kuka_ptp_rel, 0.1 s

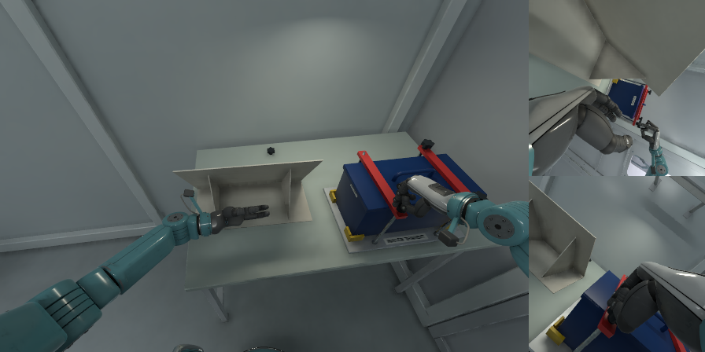R joints 4 51 -7 109 56 -40 0, 487 -320 951, 28 20 -94, 90 28 33, 0, tips 21 44 80, 18 42 122, 6 44 75. L joints 27 21 -42 60 135 -54 36, 465 35 921, -7 -87 48, -52 45 73, 40, tips 15 -20 124, 22 -74 125, 4 -74 125. Torso joints 382. Base. Head 3 48. Camera 123 6 1437, 67 3 -74, 5 -100 0

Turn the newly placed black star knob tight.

R: PTP_REL {A1 0.24, A2 1.36, A3 -0.20, A4 -1.25, A5 3.88, A6 0.36, A7 -3.51}
L: PTP_REL {A1 -0.10, A2 0.12, A3 0.09, A4 0.09, A5 0.09, A6 -0.12, A7 -0.06}
L: GRIP(40.1)
